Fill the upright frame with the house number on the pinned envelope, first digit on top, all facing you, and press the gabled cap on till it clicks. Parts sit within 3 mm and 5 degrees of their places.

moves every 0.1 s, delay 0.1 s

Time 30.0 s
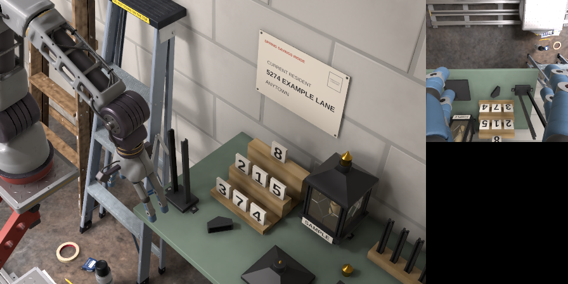C544 R454750465501600500429501570126t518426647i518574647m482574647r482426647e386647517

hold
R505501504t500504500i500496500m500496500r500504500
R512503509t500507500i500493500m500493500r500507500
R522506516t500510500i500491500m500491500r500509500
R531508523t500510500i500490500m500490500r500510500
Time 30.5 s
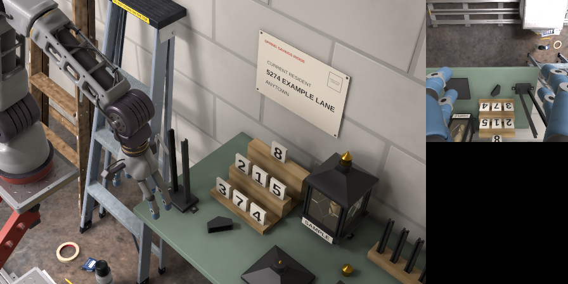C544 R458751468501600500429501570120t518432647i518568647m482568647r482432647e387647517

R537510528t500508500i500490500m500490500r500510500
R539511531t500506500i500490500m500490500r500510500
R540511531t500505500i500489500m500489500r500511500
R541511531t500506500i500489500m500489500r500511500
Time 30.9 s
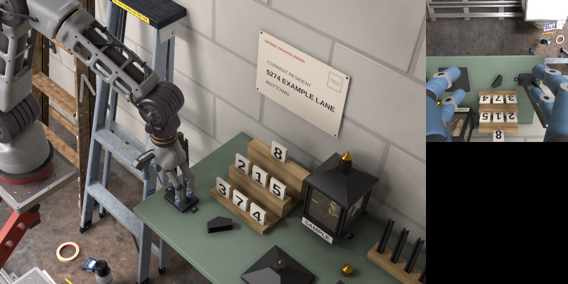C544 R473755480500600499429501570096t518443647i518555647m482555647r482445647e396650517

R539511529497497500500t500507500i500489500m500489500r500511500
R535511528493493501500t500507500i500489500m500489500r500511500
R531510525488487501500t500508500i500489500m500489500r500511500
R527510522483482502500t500508500i500489500m500489500r500511500
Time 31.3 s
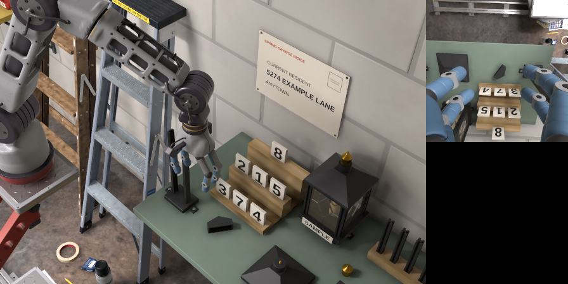C544 R489760492499600492424504565074t518451647i518542647m482542647r482458647e408654520

R525510521479479502500t500509500i500489500m500489500r500511500
R523511520479479502500t500508500i500489500m500489500r500511500
R523512519480478501500t500509500i500494500m500494500r500506500
R524514519480478501500t500510499i500494499m500494499r500506499
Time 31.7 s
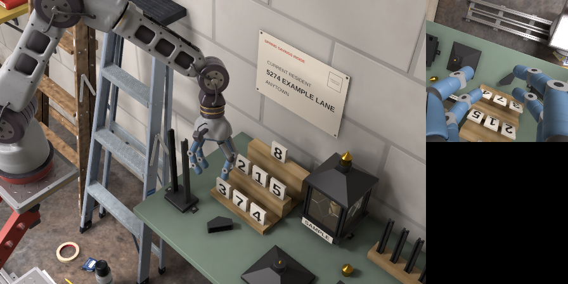C544 R500764500503593464408517536050t518462647i518529647m482529647r482471647e416658529

R527520522481477500500t500511500
R530526524482477501500t500501499i500497499m500497499r500503499
R529532522482476502500t500508498i500485496m500485496r500515496
R526537518482475502500t500502500i500499500m500499500r500501500
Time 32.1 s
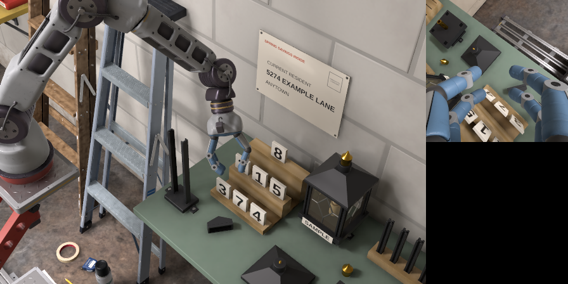C544 R512773509517580443402520498037t518471646i518524646m482524646r482476646e426664538

R522541514484475502500t500503501
R521544512486476503500t500504499i500497499m500497499r500503499
R520546508487475503500t500502500i500503501m500503501r500497501
R519546506489474503500
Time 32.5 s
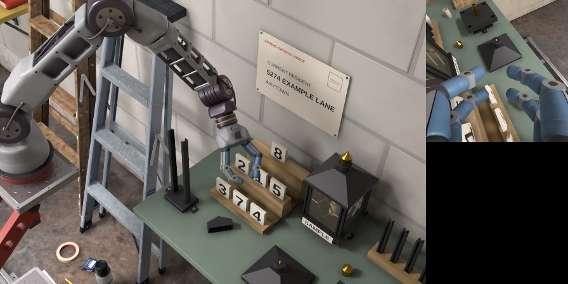C544 R523790515536567435409511460026t518477646i518519645m482519645r482481645e438675546

R517545504491475503500t500499501
R516543502494479503500
R512535501497486502500
R509524500499493500500
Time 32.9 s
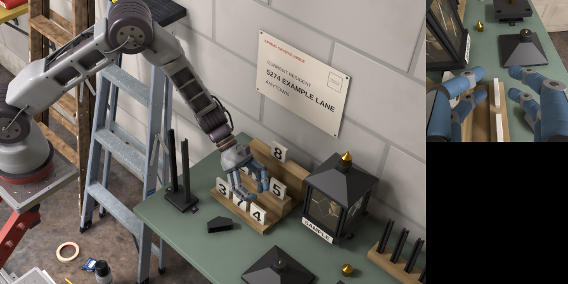C544 R530809517553562443427500432031t518476647i518523647m482523647r482477647e448688547

R505513500
R502505499
hold
R500500499
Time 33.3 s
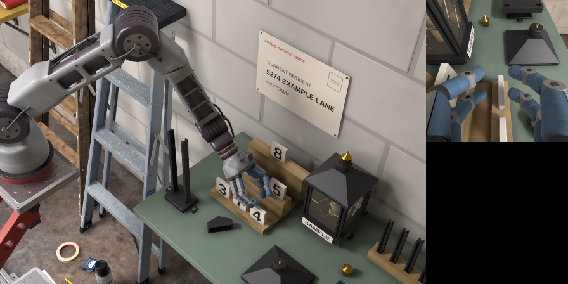C544 R532814517556562444429500429031t518476647i518523647m482523647r482477647e451693546

hold
R499506499500501500500t500504500i500496500m500496500r500504500
R497516497500503500500t500505500i500495500m500495500r500505500
R497525497t500505500i500495500m500495500r500505500
R498529498t500505500i500495500m500495500r500505500
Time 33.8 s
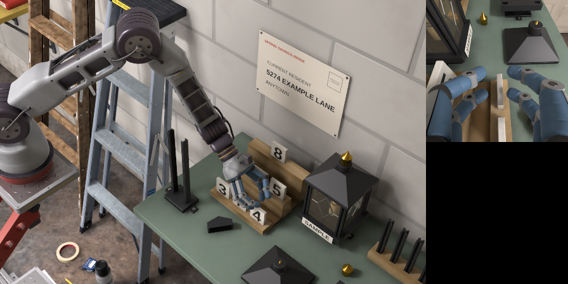C544 R532817516555562443428500431025t518479647i518521647m482521647r482479647e453696546

R499525499t500505500i500495500m500495500r500505500
R500517500t500505500i500495500m500495500r500505500
R500508500t500505500i500495500m500495500r500505500
Rt500505500i500495500m500495500r500505500
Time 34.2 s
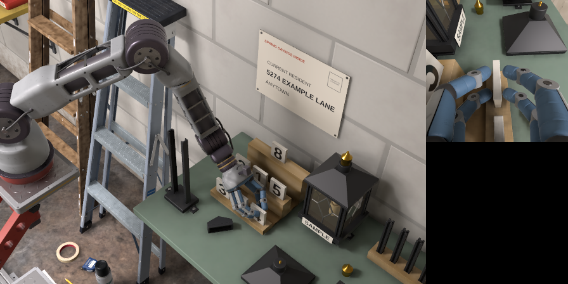C544 R531827516554562443427500431013t518486647i518515647m482515647r482485647e457704547

Rt500505500i500495500m500495500r500505500
Rt500499500i500499500m500499500r500505500
Rt500504498i500493497m500493497r500506497
Rt500511495i500484493m500484493r500515493
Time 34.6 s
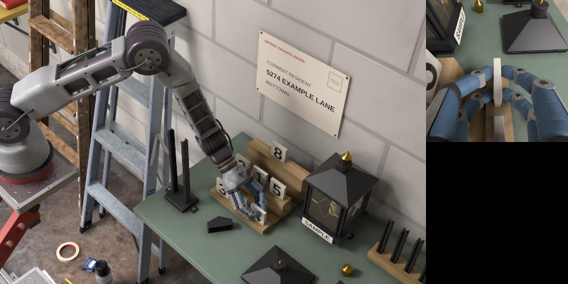C544 R531828516554562443427500431008t518489647i518512647m482512647r482489647e457704547

Rt500517492i500476488m500476488r500522488
R500498500t500517491i500476487m500475487r500523487
R500491500m500476487
R500483500r500523488
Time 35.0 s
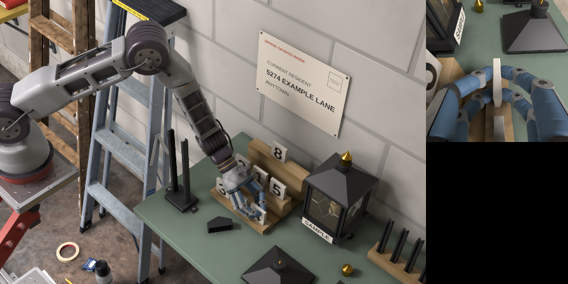C544 R531828516554562443427500431004t518490646i518510646m482510646r482490646e457704547

R499471500t500516492
R499459501
R496451504
R491450507
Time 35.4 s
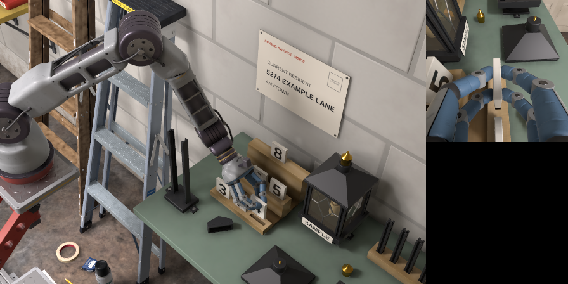C544 R531818516554561443427500431004t518490646i518510646m482510646r482490646e452695546

R484452512
R479455516
R475458519
R472460520499499500500
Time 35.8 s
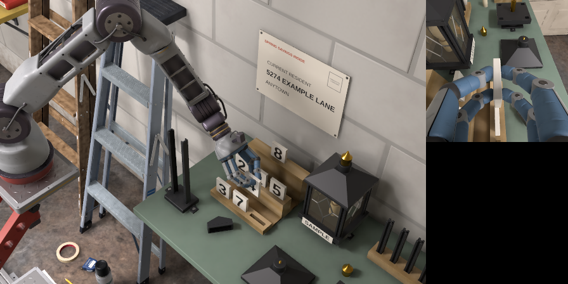C544 R525795521554562443427500431004t518490646i518510646m482510646r482490646e440678548

R470462522
R470463522
R470463522500500501500
R469463521
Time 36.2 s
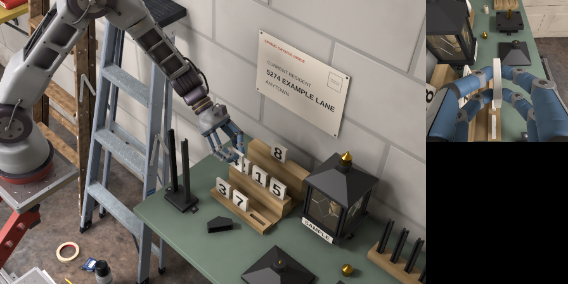C544 R512779530555561443428500430004t518490646i518510646m482510646r482490646e424664552

R466465520
R462469517500500500500
R459475514
R458481510
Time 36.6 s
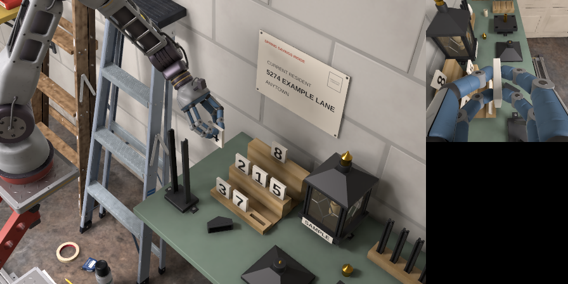C544 R498764538555561444429500430004t518490646i518510646m482510646r482490646e406653552

R464487507
R474492503
R486497501
hold
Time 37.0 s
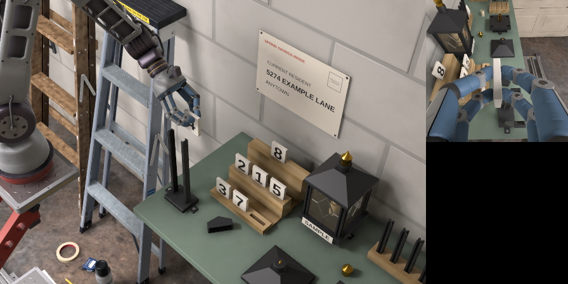C544 R482758541556561444429500430004t518490646i518510646m482510646r482490646e392648550

hold
R499500500
R493500498
R487500497
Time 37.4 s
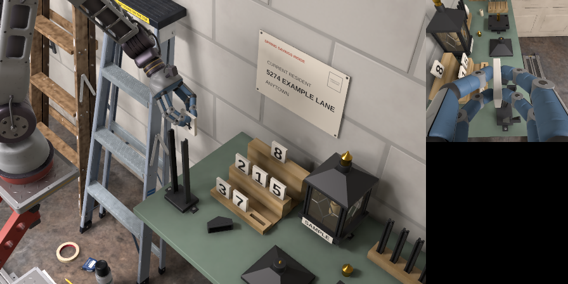C544 R481758541555561444429500430004t518490646i518510646m482510646r482490646e391647550

R484502496
R484504496500500501500
R488504497
R493502498
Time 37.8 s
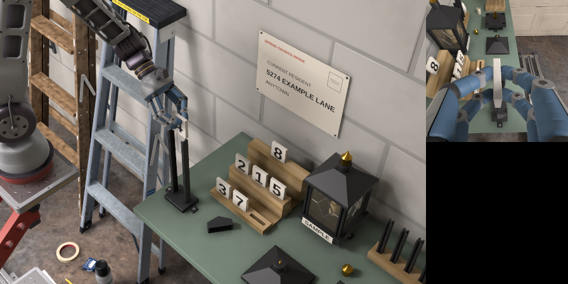C544 R474759540555562444429499430004t518490646i518510646m482510646r482490646e388646549

R497503499
R499504500
R500506501
R500506500
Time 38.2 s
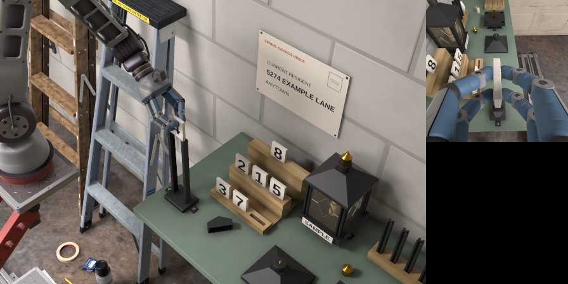C544 R473760540555562444429499430004t518490646i518510646m482510646r482490646e388646549

R500505500
hold
hold
hold
R500505500
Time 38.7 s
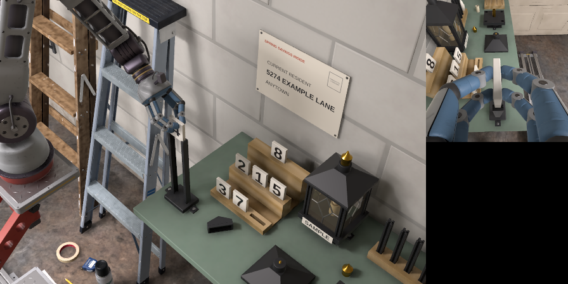C544 R473762540555562444429499430004t518490646i518510646m482510646r482490646e389647550

R500514500
R500526500
R500538500
R500545500
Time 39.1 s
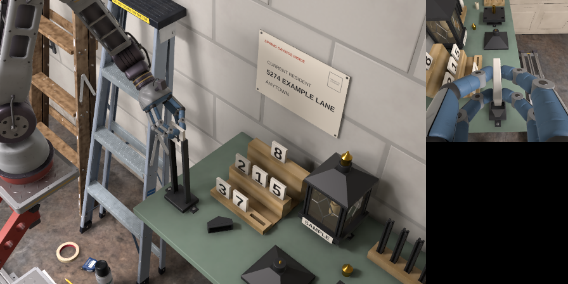C544 R473770539555562444429499430004t518490646i518510646m482510646r482490646e394649552

R500548500
R500548500
R500549500
R500548500
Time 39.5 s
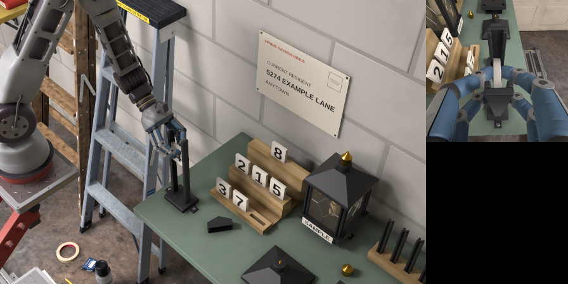C544 R473790539555562443428499430004t518490646i518510646m482510646r482490646e413659562

R500548500
R500548500
R500548500500500500500
R499544500
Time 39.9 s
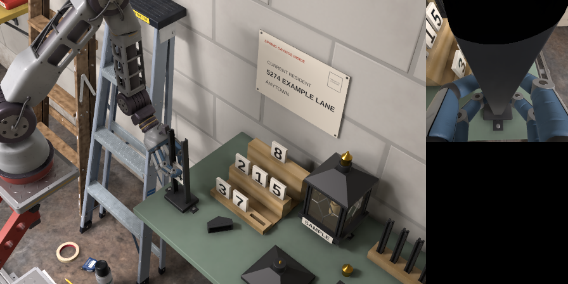C544 R473811539554562443428499430004t518490646i518510646m482510646r482490646e431676571

R500536500
R500526500
R500518500500500500500
R500511500
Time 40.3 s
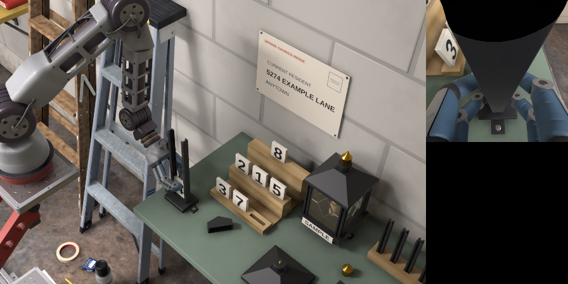C544 R473825539554562443428499430004t518490646i518510646m482510646r482490646e441692576

R499505500
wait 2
Rt500512494i500482491m500482491r500518491
R500500501t500504499i500494498m500494498r500506498
Rt500499500i500500501m500500501r500499500
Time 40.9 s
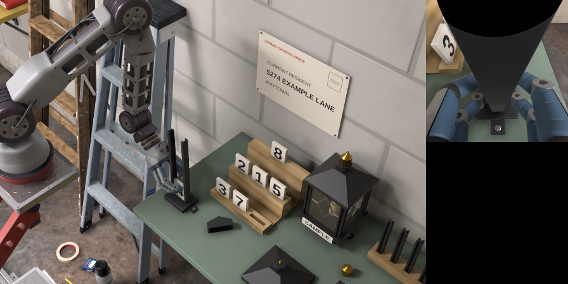C544 R473827539555561443428499430004t519490646i518511646m482510646r482490646e443694577

Ri500501500m500501500
Rt500500499
Rt500500499i500500499m500500499r500500499
Rt500497499i500502499m500502499r500497499
R499500500t500492500i500507499m500507499r500492500
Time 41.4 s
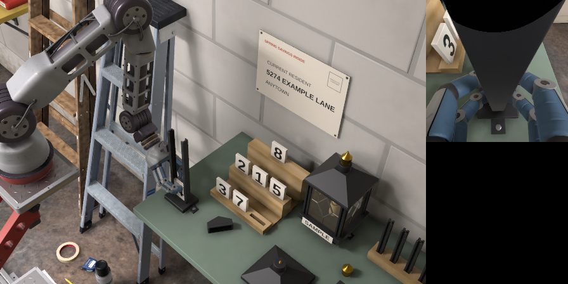C544 R473827540554562443428499430009t519488646i518513647m482513647r482488646e443694577

R499500500501499500500t500489501i500510500m500510500r500489501
R499499501t500491501i500509501m500509501r500491501
R494496506
R488493513
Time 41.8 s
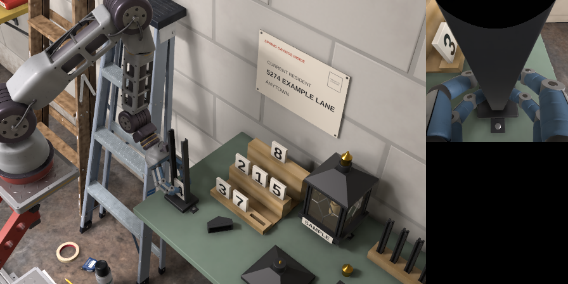C544 R472827540555562444429500430029t519477647i518522647m482522647r482478647e442694577

R480488521i500501500m500501500
R477484528r500499500
R487482532
R504483533
